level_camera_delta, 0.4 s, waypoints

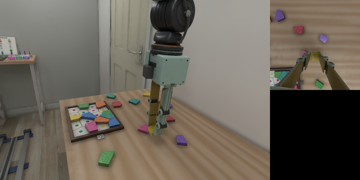R 93 289 426, 0 100 0, 31 0 -95, 42. Camera 356, 3 37 93, 100 -7 0

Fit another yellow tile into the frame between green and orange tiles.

R465484528499465500498
